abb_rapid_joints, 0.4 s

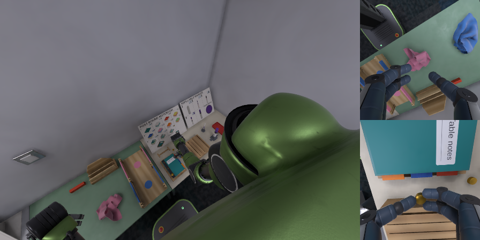R joints 14 9 62 -11 -109 -16, 403 -324 816, 0 0 -100, 100 3 0, 10, tips 0 -15 129, 12 12 130, -12 11 130. L joints 13 -11 129 -26 -87 -143, 401 341 1085, 0 0 -100, 57 82 0, 32, tips 0 25 145, 12 -24 147, -12 -24 147. Torso joints 813. Base. Head -39 50. Camera 93 -49 1814, 50 -40 -77, -62 -78 0
T_ROB_R: MoveAbsJ [14.4,8.7,61.7,-11.0,-108.6,-16.1], vmax, fine, tool0;
T_ROB_R: g_MoveTo 9.5;
T_ROB_R: Set_thumb [0.0,-14.8,128.6];
T_ROB_R: Set_index [11.5,12.3,130.2];
T_ROB_R: Set_middle [-11.5,11.4,130.3];
T_ROB_L: MoveAbsJ [12.6,-10.9,129.2,-25.8,-86.7,-143.4], vmax, fine, tool0;
T_ROB_L: g_MoveTo 31.5;
T_ROB_L: Set_thumb [0.0,24.5,145.1];
T_ROB_L: Set_index [11.5,-24.0,146.9];
T_ROB_L: Set_middle [-11.5,-24.2,146.8];
Set_torso [812.9];
Set_base [0.0,0.0,0.0];
Set_head [-38.7,50.0];

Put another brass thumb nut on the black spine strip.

T_ROB_R: MoveAbsJ [-0.9,3.2,73.9,-30.9,-102.2,-51.5], vmax, fine, tool0;
T_ROB_R: g_MoveTo 0.0;
T_ROB_R: Set_thumb [0.0,-12.6,127.9];
T_ROB_R: Set_index [11.5,10.3,129.0];
T_ROB_R: Set_middle [-11.5,9.5,129.2];
T_ROB_L: g_MoveTo 31.7;
T_ROB_L: Set_thumb [0.0,24.6,145.0];
T_ROB_L: Set_index [11.5,-23.8,146.9];
T_ROB_L: Set_middle [-11.5,-24.1,146.9];
Set_base [0.0,0.1,0.0];
